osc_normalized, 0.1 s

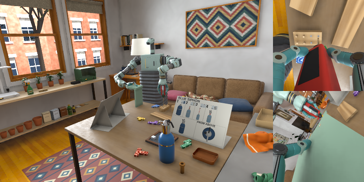R 506 -10 214, 21 97 -12, 1 -12 -99, 7, tips 0 -24 145, 4 3 145, -5 4 142. L 602 340 202, 1 0 -100, 94 34 1, 40, tips 0 26 145, 26 -16 145, -25 -14 145. Base. Camera 2261 911 705, -85 -45 -26, -45 89 -7

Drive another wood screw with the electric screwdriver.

[0.000, 0.000, 0.000, 0.000, 0.000, 0.000, 0.36, 0.000, 0.000, 0.000, 0.000, 0.000, 0.000, 0.000, 0.000, 0.000, 0.002, 0.002, -0.033, 0.000, 0.000, 0.000, 0.64, 0.000, 0.000, 0.000, 0.000, 0.000, 0.000, 0.000, 0.000, 0.000, 0.000, 0.000, 0.000]
